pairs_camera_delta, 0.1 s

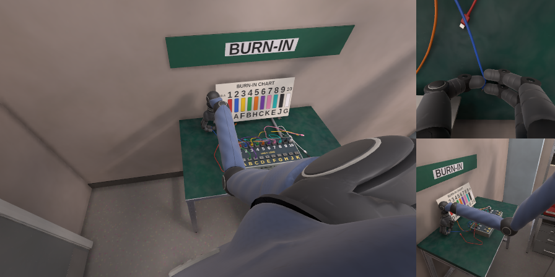R 21 -60 1266, -3 64 77, -99 9 -11, 0, tips 0 -13 158, 15 5 159, -15 7 160. Base. Head -35 50. Camera 952, 0 -64 -77

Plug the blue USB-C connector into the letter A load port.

position x=+0 y=-3 z=-5 rotation rx=-0.1 ry=+0.0 rz=+0.0 thumb thumb_x=+0 thumb_y=+5 thumb_z=-3 index index_x=+0 index_y=-4 index_z=-2 middle middle_x=+0 middle_y=-6 middle_z=-3 | base forward=+0 left=+0 turn_left=+0.0 | head pan=+0.1 tilt=-0.1
